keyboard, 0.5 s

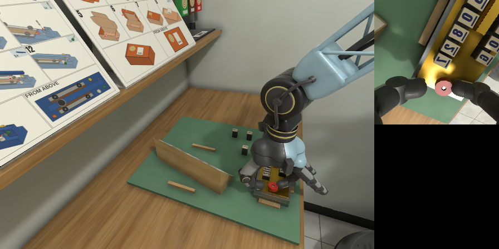R 184 457 352, 1 100 0, 100 -1 2, 31, tips 0 -25 158, 30 125 157, 0 30 162, -30 122 159. Camera 511, -4 56 83, 100 8 0

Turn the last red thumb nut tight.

> d22 f1 s8 x9 middle 0 -4 -1
